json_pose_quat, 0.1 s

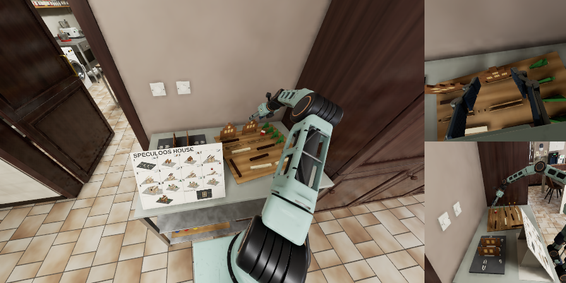R 753 -304 176, 56 9 -82, 15 -99 0, 72. Base. Camera 0 122 743, 71 -11 -70, -16 -99 0
{"arm": {"position": [0.753, -0.304, 0.176], "rotation": [0.023, -0.951, -0.072, -0.299], "gripper": 0.072}, "base": [0.000, 0.000, 0.000]}

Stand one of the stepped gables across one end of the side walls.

{"arm": {"position": [0.765, -0.301, 0.161], "rotation": [0.021, -0.952, -0.078, -0.297]}}
